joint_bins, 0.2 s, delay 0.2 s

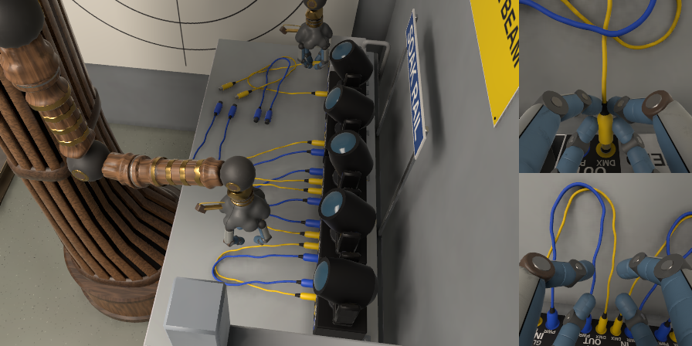R joints 52 0 -43 111 2 -106 -64, 545 -306 159, 8 1 -100, 57 82 6, 43, tips 0 -31 179, 32 0 179, 1 31 179, -31 0 179. L joints 63 51 -94 69 53 -69 -33, 687 478 72, 8 -1 -100, -70 71 -6, 18, tips 0 16 178, 17 -1 177, 2 -22 178, -22 2 177. Torso joints 655. Base. Camera 632 -955 1391, -5 57 -82, 99 12 2

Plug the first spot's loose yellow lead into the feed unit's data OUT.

128 128 128 128 128 128 128 56 128 128 128 128 128 128 128 128 128 128 128 128 125 128 130 124 129 129 127 4 128 128 128 128 128 128 128 128 128 128 128 128 128 128 128 128
